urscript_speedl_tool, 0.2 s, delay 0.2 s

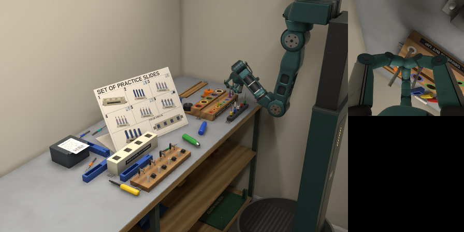R 312 847 1938, -18 87 46, -63 26 -73, 3, tips 0 -12 137, 4 2 136, -11 6 137. Base. Camera 922, -1 46 89, 100 2 0

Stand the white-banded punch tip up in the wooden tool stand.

speedl(in_tool([0.011, 0.006, 0.022, 0.00, 0.00, 0.00]), a=5)
rq_move(255)
set_thumb([0.000, 0.000, -0.005])
set_index([0.000, 0.000, 0.000])
set_middle([0.000, 0.000, 0.000])
set_base([0.000, 0.000, 0.00])
